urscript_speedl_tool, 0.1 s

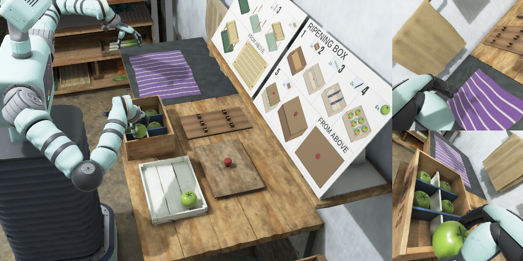R -217 1008 1242, 0 100 -1, 43 1 90, 51, tips 13 8 104, 17 73 105, 4 71 105. L -301 891 1704, 1 100 -1, -97 0 -24, 81, tips 12 8 104, 18 -87 105, 3 -87 106. Base. Camera 1149, 0 63 78, 100 0 0

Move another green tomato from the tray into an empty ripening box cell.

speedl(in_tool([0.095, 0.085, 0.003, 0.00, 0.00, 0.00]), a=5) # right
rq_move(138) # right
set_thumb([0.000, 0.000, 0.000]) # right
set_index([0.000, 0.000, 0.000]) # right
set_middle([0.000, 0.000, 0.000]) # right
speedl(in_tool([0.000, 0.000, 0.000, 0.00, 0.00, 0.00]), a=5) # left
rq_move(0) # left
set_thumb([0.000, 0.000, 0.000]) # left
set_index([0.000, 0.000, 0.000]) # left
set_middle([0.000, 0.000, 0.000]) # left
set_base([0.000, 0.000, 0.00])
